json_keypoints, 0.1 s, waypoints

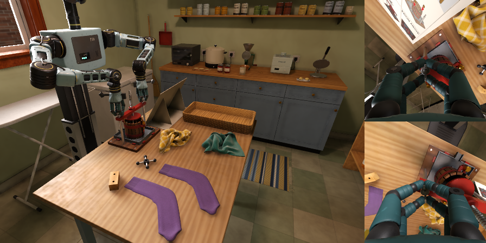R 383 -122 226, 0 0 -100, -36 93 0, 0, tips 18 -8 127, 19 5 126, -19 7 128, -19 -6 127. L 389 114 226, 0 0 -100, 77 -63 0, 0, tips 19 7 127, 19 -6 127, -19 -5 126, -19 7 127. Base. Camera 1124 -939 725, -35 81 -47, 92 39 0
{"right": {"points": [383.4, -122.6, 345.7, 386.6, -131.7, 225.7, 379.4, -113.1, 225.7], "thumb": [18.4, -8.4, 127.1], "index": [18.6, 4.6, 126.0], "middle": [-18.6, 7.2, 127.7], "ring": [-18.6, -5.7, 126.8]}, "left": {"points": [389.2, 114.7, 345.9, 396.3, 107.8, 225.9, 380.8, 120.4, 226.0], "thumb": [18.6, 6.9, 126.6], "index": [18.6, -6.0, 127.1], "middle": [-18.6, -5.4, 126.3], "ring": [-18.6, 7.5, 127.0]}, "base": [0.0, 0.0, 0.000]}

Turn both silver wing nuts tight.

{"right": {"points": [383.1, -123.0, 347.5, 378.0, -131.3, 227.5, 387.7, -113.9, 227.5], "thumb": [18.4, 18.7, 109.1], "index": [18.6, -31.3, 91.0], "middle": [-18.6, -33.1, 89.1], "ring": [-18.6, 33.3, 87.8]}, "left": {"points": [389.1, 112.7, 347.7, 388.3, 102.2, 227.7, 388.5, 122.2, 227.6], "thumb": [18.6, -18.4, 108.2], "index": [18.6, 31.9, 91.2], "middle": [-18.6, 31.4, 91.4], "ring": [-18.6, -30.9, 92.1]}, "base": [0.0, -0.3, 0.000]}
